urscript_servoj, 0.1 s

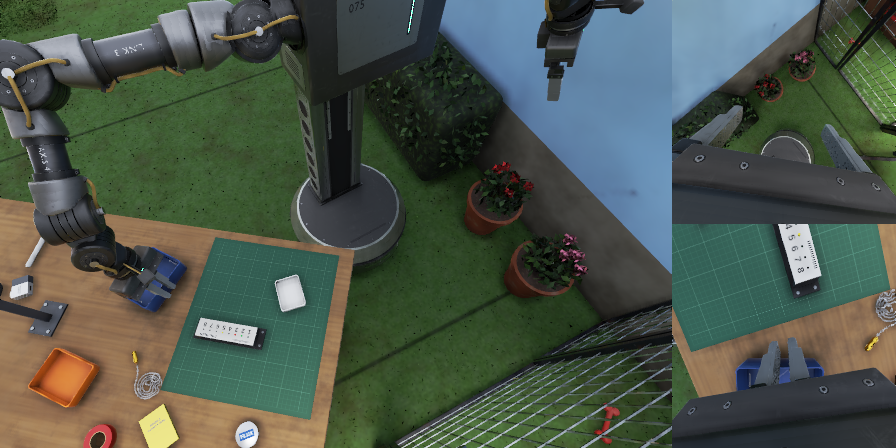R joints 32 102 -78 93 -30 19 43, 279 -680 78, 25 17 -95, 71 -70 6, 13. L joints 147 18 -126 134 -71 28 -137, 404 267 384, 14 39 -91, 59 -77 -24, 110. Torso joints 742. Base. Camera 701 -423 883, -41 21 -89, 50 87 -3
servoj([0.5670, 1.7799, -1.3645, 1.6185, -0.5227, 0.3308, 0.7473]) # right
rq_move(225) # right
servoj([2.5706, 0.3094, -2.1942, 2.3466, -1.2374, 0.4845, -2.3902]) # left
rq_move(0) # left
set_torso([0.742])
set_base([0.000, 0.000, 0.0000])

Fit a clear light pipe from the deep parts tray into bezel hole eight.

servoj([0.5381, 1.8351, -1.4129, 1.6852, -0.4012, 0.2822, 0.5191]) # right
set_base([0.000, 0.000, 0.0001])
